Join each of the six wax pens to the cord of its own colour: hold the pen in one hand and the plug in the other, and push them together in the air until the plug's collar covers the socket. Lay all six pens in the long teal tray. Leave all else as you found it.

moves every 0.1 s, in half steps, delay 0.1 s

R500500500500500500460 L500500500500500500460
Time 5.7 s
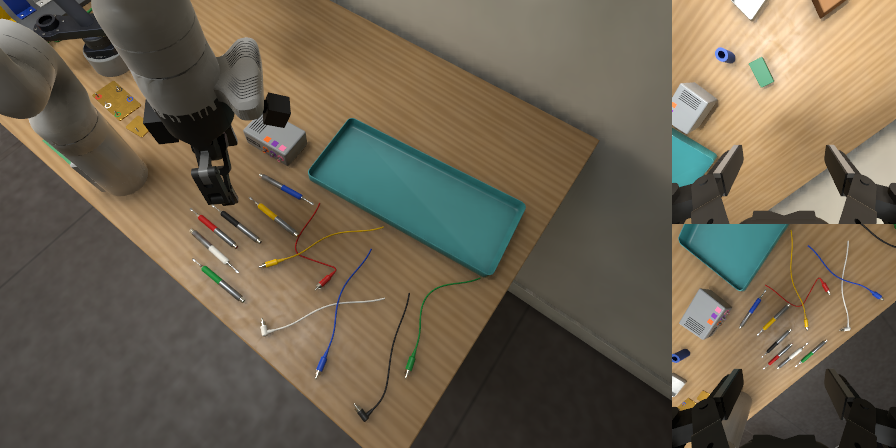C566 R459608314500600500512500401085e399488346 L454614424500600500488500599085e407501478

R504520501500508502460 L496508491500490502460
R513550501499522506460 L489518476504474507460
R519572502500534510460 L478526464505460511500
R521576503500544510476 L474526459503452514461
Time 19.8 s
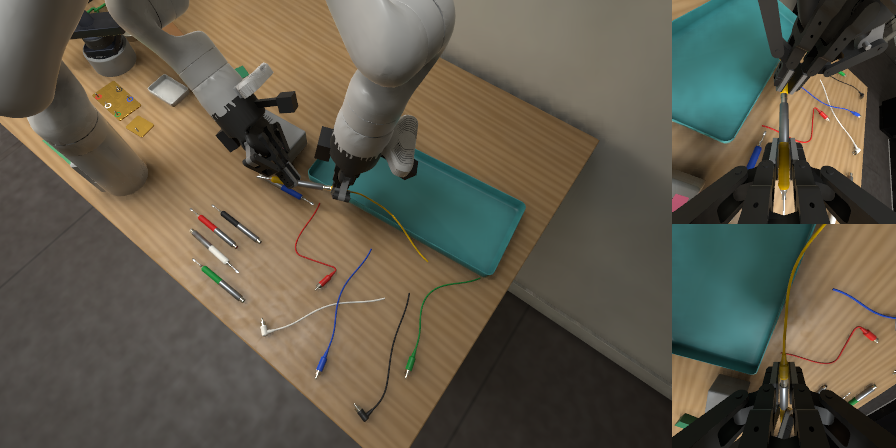C566 R495641327480598504482500402010e460521368 L474641332554571454483456412011e377550414

hold
hold
hold
R494502501500500502500 L509498502500500498500
R488502503501500504500 L517494504
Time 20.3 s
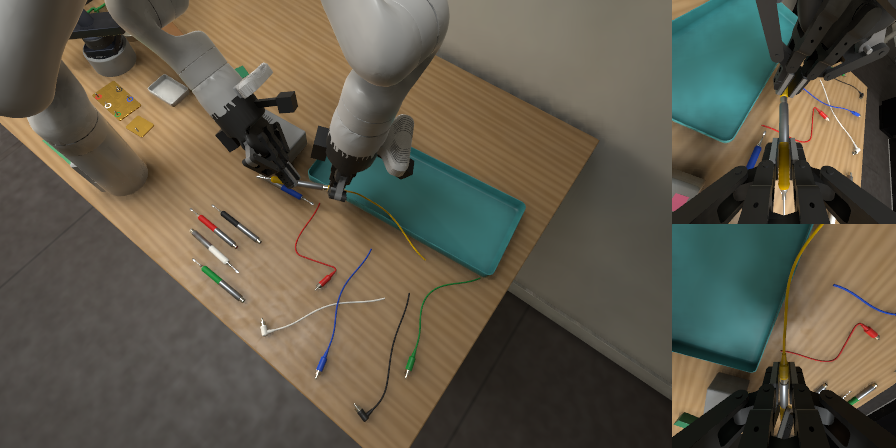C566 R494641327480598504482500402010e460521368 L474641332554571454483456412011e377550414

R482504504 L524490507499498496500
R479504505501502506500 L531488510
R479506505 L535488511499496494500
R479506507502500508500 L539488512
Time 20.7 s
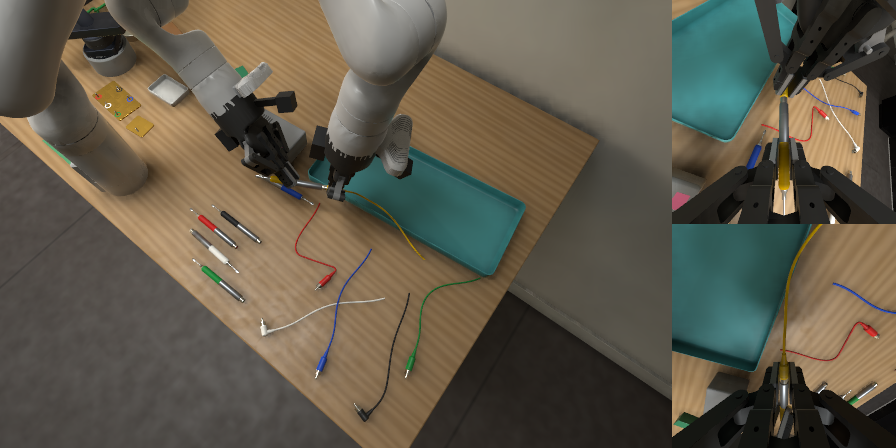C566 R493640327480598504481500402010e459521368 L474641332553571454483456412011e378549415

R479506505
hold
hold
R484506503501500506500 L528494506499496496500
R490504500501500504500 L519496502
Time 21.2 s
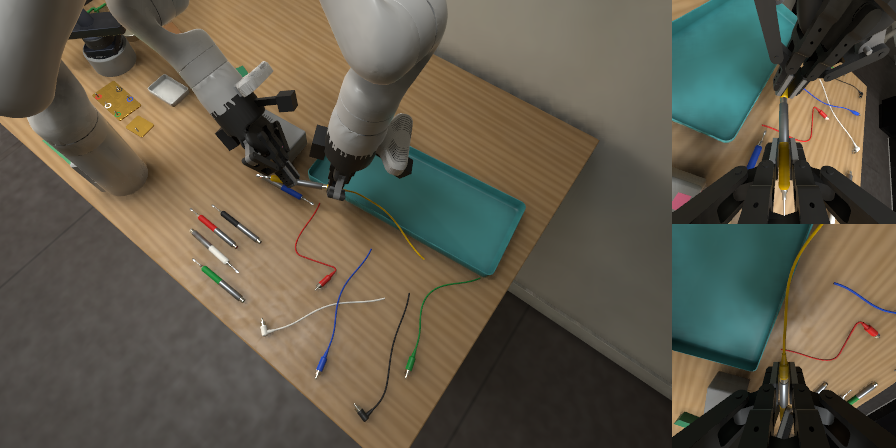C566 R493640327480598504482500402010e459521368 L474641332553571454483456412011e378549415

R494504499500500502500 L510500500499498496500
R498502498 L506502499500500498500
L504500499
hold
